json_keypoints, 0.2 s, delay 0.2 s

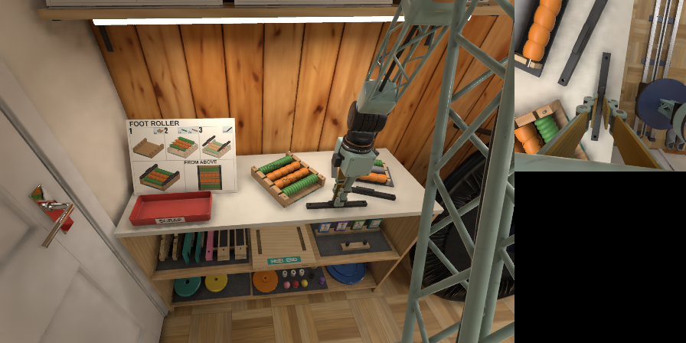R 614 -156 41, 0 0 -100, -100 3 0, 13. Base. Head -5 40. Camera 65 203 665, 76 -7 -64, -9 -100 0
{"arm": {"points": [614.8, -156.3, 160.8, 630.8, -156.9, 40.7, 598.0, -155.9, 40.8]}, "base": [0.0, 0.0, 0.000], "head": [-0.088, 0.699]}

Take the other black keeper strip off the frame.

{"arm": {"points": [615.0, -156.5, 160.7, 644.6, -157.5, 40.6, 584.6, -155.6, 40.8]}, "base": [-0.1, 0.0, 0.000], "head": [-0.090, 0.699]}
